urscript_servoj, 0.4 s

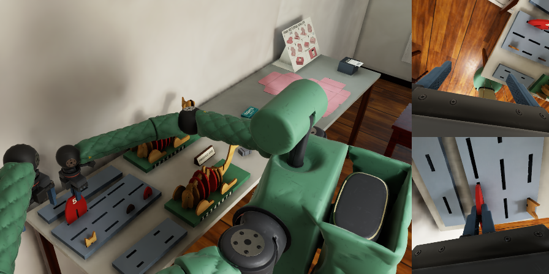R joints 74 19 -83 78 -106 88 -24, 876 26 130, 0 0 -100, -99 12 0, 7. L joints 90 58 -81 112 93 -98 54, 719 309 382, 0 0 -100, 0 -100 0, 110. Torso joints 749. Base. Camera -80 812 1296, 36 -72 -59, -88 -47 4
servoj([1.2836, 0.3290, -1.4516, 1.3610, -1.8486, 1.5340, -0.4253]) # right
rq_move(238) # right
servoj([1.5733, 1.0181, -1.4162, 1.9588, 1.6234, -1.7121, 0.9439]) # left
rq_move(0) # left
set_torso([0.749])
set_base([0.000, 0.000, 0.0000])

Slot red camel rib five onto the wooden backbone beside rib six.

servoj([1.2961, 0.3330, -1.4457, 1.3714, -1.8385, 1.5479, -0.4211]) # right
rq_move(255) # right
set_base([0.000, 0.000, 0.0001])
